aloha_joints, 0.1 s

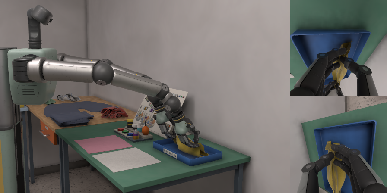R joints 91 12 -129 36 -38 19 -75, 842 -224 68, 46 9 -88, -78 -43 -45, 0, tips 0 -20 142, 23 -9 142, 0 -2 145, -23 -8 142. L joints 90 -15 -123 31 -52 11 -6, 764 -56 67, 41 -7 -91, 82 47 33, 0, tips 0 12 142, 23 10 142, 0 -5 148, -23 0 144. Torso joints 716. Base. Camera 534 -1748 566, 5 98 -17, 100 -5 0
[1.567, -0.264, -2.155, 0.540, -0.913, 0.185, -0.099, 0.00, 0.000, 0.012, 0.142, 0.023, 0.010, 0.142, 0.000, -0.005, 0.148, -0.023, 0.000, 0.144, 1.594, 0.217, -2.250, 0.634, -0.657, 0.326, -1.304, 0.00, 0.000, -0.020, 0.142, 0.023, -0.009, 0.142, 0.000, -0.002, 0.145, -0.023, -0.008, 0.142, 0.716, 0.000, 0.000, 0.000]

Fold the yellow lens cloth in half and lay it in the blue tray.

[1.547, -0.288, -2.170, 0.500, -0.921, 0.210, -0.106, 0.00, 0.000, -0.001, 0.135, 0.023, 0.010, 0.142, 0.000, 0.011, 0.141, -0.023, 0.004, 0.141, 1.575, 0.200, -2.264, 0.594, -0.668, 0.364, -1.310, 0.00, 0.000, -0.009, 0.138, 0.023, -0.010, 0.141, 0.000, -0.011, 0.141, -0.023, -0.011, 0.140, 0.716, 0.000, 0.000, 0.000]
